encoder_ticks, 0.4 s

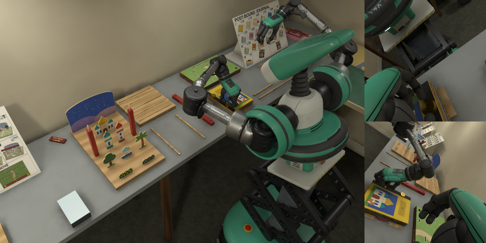R joints 122 77 -76 93 138 -87 -48, 482 -291 259, 5 24 -97, 23 94 25, 36, tips 15 22 125, 23 73 125, 6 72 125, -10 40 66, -21 39 59. L joints 110 18 -94 85 128 -100 -109, 429 3 37, 1 -1 -100, 100 2 1, 14, tips 20 -27 107, 18 -66 109, 7 -45 63, -10 -43 56, -22 -42 51. Torso joints 128. Base. Camera -289 914 992, 56 -47 -68, -65 -76 0
3431,2920,1189,3102,3613,1058,1499,36,15,22,125,23,73,125,6,72,125,-10,40,66,-21,39,59,3299,2252,983,3019,3503,905,806,14,20,-27,107,18,-66,109,7,-45,63,-10,-43,56,-22,-42,51,128,0,0,2048

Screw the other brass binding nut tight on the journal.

3432,2920,1189,3101,3613,1058,1499,36,15,21,125,24,73,125,6,73,126,-10,41,66,-21,39,59,3319,2250,989,3016,3522,891,814,21,18,-22,106,17,-73,108,7,-43,70,-10,-41,64,-21,-39,57,128,0,0,2048
